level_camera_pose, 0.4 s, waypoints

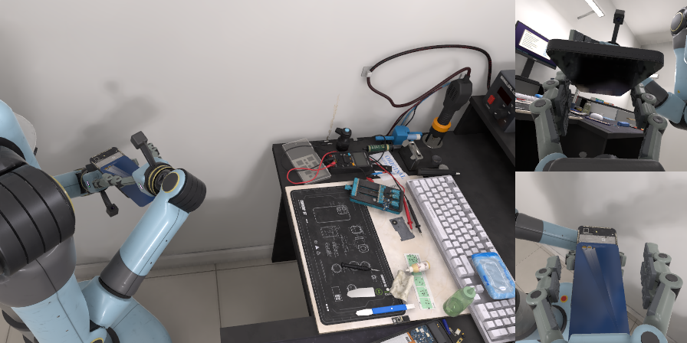R -263 727 609, -66 42 62, 68 -2 74, 91. L -288 785 621, 67 -64 -38, -64 -24 -73, 71. Camera 1656, 4 77 63, 100 -5 0
R434682402434542562568498574091 L428696405567436462436476427071

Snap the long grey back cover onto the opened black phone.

R444685393432542560567501574088 L428696405567436462436476427056
